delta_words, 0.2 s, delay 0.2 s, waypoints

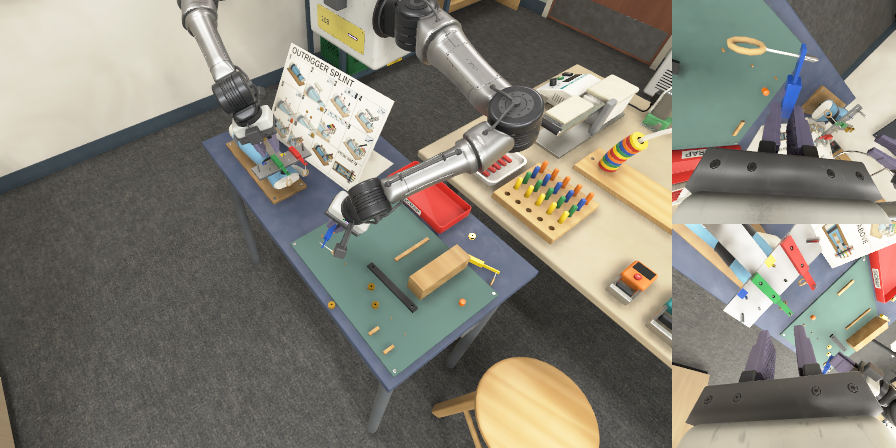R -176 708 775, 32 95 3, 94 -32 9, 26. L -3 785 589, -40 86 31, -80 -49 35, 11. Base. Camera 927, 0 80 60, 100 1 0

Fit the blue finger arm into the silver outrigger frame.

R left 7 up 25 near 13 cw 12 tipright 8 L left 49 up 27 away 81 tipaway 6 tipleft 10 close 11 B500500500
